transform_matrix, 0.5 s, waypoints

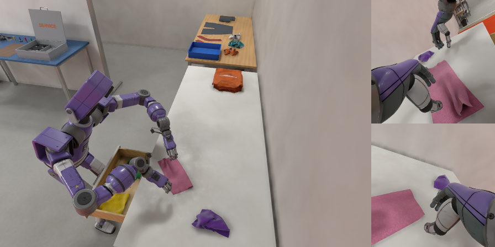R 585 -78 883, 15 19 -97, 96 -27 10, 40, tips 15 19 124, 21 75 125, 4 74 125, -13 75 122. L 540 143 871, 15 -18 -97, -61 75 -24, 46, tips 15 -16 124, 21 -78 125, 4 -77 125, -12 -78 122. Base. Camera 864 -721 1956, -19 73 -66, 96 27 2
right matrix: 0.241 0.959 0.152 0.585 0.944 -0.267 0.193 -0.078 0.226 0.097 -0.969 0.883; gripper: 0.040; thumb: 0.015 0.019 0.124; index: 0.021 0.075 0.125; middle: 0.004 0.074 0.125; ring: -0.013 0.075 0.122
left matrix: -0.774 -0.614 0.155 0.540 -0.633 0.753 -0.179 0.143 -0.007 -0.236 -0.972 0.871; gripper: 0.046; thumb: 0.015 -0.016 0.124; index: 0.021 -0.078 0.125; middle: 0.004 -0.077 0.125; ring: -0.012 -0.078 0.122
base: 0.000 0.000 0.000

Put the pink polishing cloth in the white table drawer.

right matrix: 0.593 0.783 0.186 0.521 0.766 -0.621 0.170 -0.031 0.249 0.042 -0.968 0.884; thumb: 0.015 0.020 0.124; ring: -0.013 0.074 0.122
left matrix: -0.752 -0.658 0.014 0.615 -0.659 0.752 -0.018 0.104 0.001 -0.023 -1.000 0.855; thumb: 0.015 -0.017 0.124
